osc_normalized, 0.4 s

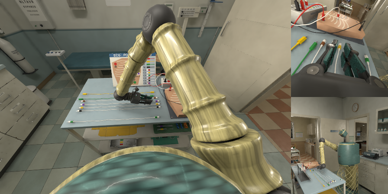R 628 -109 874, -3 -93 -37, -100 4 0, 21. Base. Head -8 47. Camera 129 -10 1456, 68 -9 -73, -14 -99 0

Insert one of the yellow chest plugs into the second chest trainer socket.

[-0.009, -0.034, -0.020, -0.002, 0.000, -0.014, 0.63, 0.000, 0.000, 0.000, 0.000, 0.000]
